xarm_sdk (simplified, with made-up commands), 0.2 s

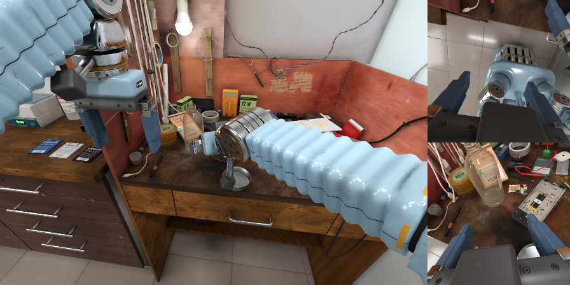R 482 78 103, 68 38 -62, 45 -89 -6, 94. L 321 207 213, 0 0 -100, 0 -100 0, 94. Camera 59 13 408, 82 11 -57, 14 -99 0
right.set_servo_cartesian([482.5, 78.0, 103.0, -174.9, -51.4, 22.9])
right.set_gripper_position(850)
left.set_servo_cartesian([321.1, 207.5, 213.2, 180.0, 0.1, 0.0])
left.set_gripper_position(850)

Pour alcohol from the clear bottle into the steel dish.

right.set_servo_cartesian([504.4, 93.1, 91.4, -177.0, -59.1, 28.4])
left.set_servo_cartesian([321.1, 207.2, 213.1, 180.0, 0.0, 0.0])
